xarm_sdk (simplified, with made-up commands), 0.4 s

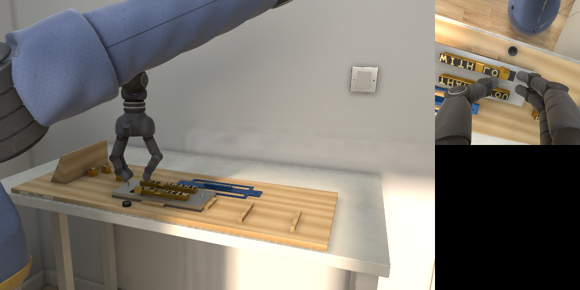R 595 -63 89, -4 -1 -100, -32 95 0, 33, tips 0 -28 177, 15 27 178, -15 27 178. Base. Camera -232 -723 447, 87 42 -26, 44 -90 1
arm.set_servo_cartesian([594.7, -63.2, 88.5, -180.0, -2.3, -161.6])
arm.set_gripper_position(182)
arm.move_thumb(0.0, -28.4, 176.6)
arm.move_index(15.2, 26.7, 178.2)
arm.move_middle(-15.2, 26.6, 177.8)
base.move(0.0, 0.0, 0.0)

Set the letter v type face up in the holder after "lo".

arm.set_servo_cartesian([592.1, -60.8, 88.1, -177.8, -2.8, -202.4])
arm.set_gripper_position(184)
arm.move_thumb(0.0, -28.9, 176.7)
arm.move_index(15.2, 27.2, 177.8)
arm.move_middle(-15.2, 26.4, 178.6)
base.move(0.0, -0.1, 0.0)
